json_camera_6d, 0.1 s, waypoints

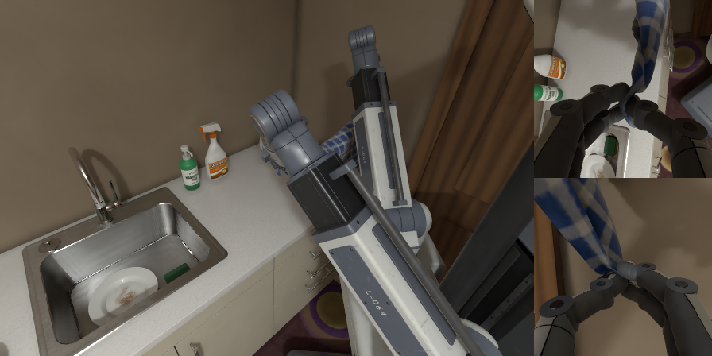R 373 -324 972, 44 25 86, -56 -68 48, 0, tips 0 -5 142, 12 2 146, -12 4 146. L 33 -36 676, 9 26 96, 65 71 -25, 0, tips 0 7 144, 12 -2 146, -12 -2 146. Camera 1675, -1 -80 -60
{"right": {"position": [0.373, -0.324, 0.972], "rotation": [-0.705, 0.692, 0.157, -0.556, -0.676, 0.483], "gripper": 0.000, "thumb": [0.000, -0.005, 0.142], "index": [0.012, 0.002, 0.146], "middle": [-0.012, 0.004, 0.146]}, "left": {"position": [0.033, -0.036, 0.676], "rotation": [0.752, -0.650, 0.111, 0.653, 0.713, -0.255], "gripper": 0.000, "thumb": [0.000, 0.007, 0.144], "index": [0.012, -0.002, 0.146], "middle": [-0.012, -0.002, 0.146]}}

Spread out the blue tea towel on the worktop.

{"right": {"position": [0.338, -0.343, 0.987], "rotation": [-0.744, 0.644, 0.180, -0.595, -0.760, 0.262], "gripper": 0.000, "thumb": [0.000, 0.020, 0.126], "index": [0.012, -0.021, 0.132], "middle": [-0.012, -0.021, 0.131]}, "left": {"position": [0.024, -0.023, 0.716], "rotation": [0.760, -0.632, 0.152, 0.649, 0.723, -0.238], "gripper": 0.001, "thumb": [0.000, -0.023, 0.123], "index": [0.012, 0.023, 0.131], "middle": [-0.012, 0.022, 0.131]}}
